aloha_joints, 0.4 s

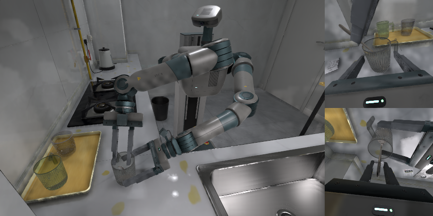R joints 112 -16 106 118 112 71 79, 610 -516 944, 56 -15 -81, 16 98 -8, 36. L joints 79 -23 -102 51 -43 13 -54, 574 -513 854, 6 -94 -34, -100 -6 0, 109. Torso joints 583. Camera 1007 -451 1379, -84 16 -51, 19 98 0
[1.375, -0.405, -1.773, 0.892, -0.748, 0.228, -0.947, 0.85, 1.958, -0.285, 1.842, 2.051, 1.962, 1.232, 1.387, 0.28, 0.583]

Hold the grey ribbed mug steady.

[1.384, -0.400, -1.782, 0.903, -0.745, 0.224, -0.934, 1.00, 2.034, -0.308, 1.785, 2.088, 1.862, 1.268, 1.404, 0.28, 0.583]
